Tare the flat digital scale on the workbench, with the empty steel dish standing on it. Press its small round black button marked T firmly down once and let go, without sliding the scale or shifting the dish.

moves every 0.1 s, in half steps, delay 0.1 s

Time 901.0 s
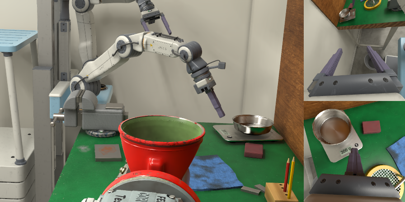C516 R569632667549585479461500408000e482582729 L515583809539566435408527472080e420553868

R539560468501500502500
R529556476501500502500
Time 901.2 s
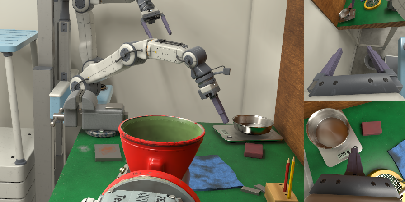C516 R573637664548585479461500408000e486588726 L515583809539566435408527472080e420553868

R519546484
R510536492
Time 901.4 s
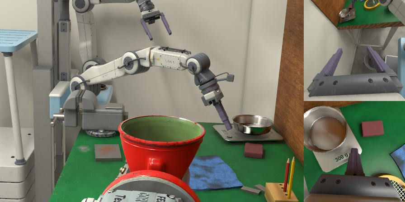C516 R575642661547586480461500408000e490596723 L515583809539566435408527472080e420553868

R505528496
R502526499
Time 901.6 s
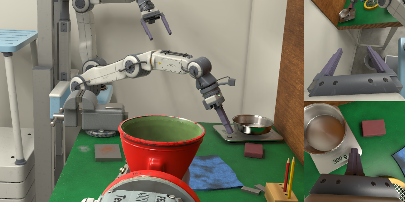C516 R576645661547586480461500408000e491599722 L515583809539566435408527472080e420553868

R500522500
R500514500
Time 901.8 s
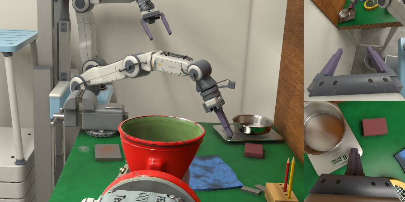C516 R576647661547586480461500408000e491599722 L515583809539566435408527472080e420553868

hold
hold
